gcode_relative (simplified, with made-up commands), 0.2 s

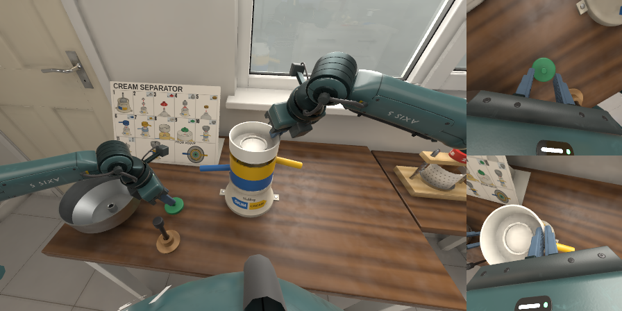R 525 -55 249, 49 25 -84, 46 -89 0, 5. L 422 244 65, 24 -23 -94, -70 -71 0, 38. Base. Camera 112 10 534, 73 9 -67, 12 -99 0

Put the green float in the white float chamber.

T1 G91 G1 X0.3 Y-0.1 Z-8.8 A0.0 B0.0 C0.0 S0.0
T2 G91 G1 X6.2 Y-5.8 Z-22.9
